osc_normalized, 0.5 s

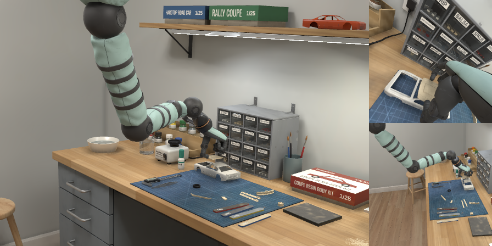R 573 139 72, 0 0 -100, 98 -19 0, 31, tips 15 15 109, 24 78 110, 5 45 66, -12 42 58, -28 39 53. Base. Camera -735 -1189 581, 64 74 -20, 76 -65 3

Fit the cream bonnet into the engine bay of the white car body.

[0.049, 0.173, -0.041, 0.000, 0.000, -0.007, 0.67, 0.000, 0.000, 0.000, 0.000, 0.000, 0.000, 0.000, 0.000, 0.000, -0.001, 0.001, 0.008, 0.000, 0.000, 0.000, 0.000, 0.000, 0.000]
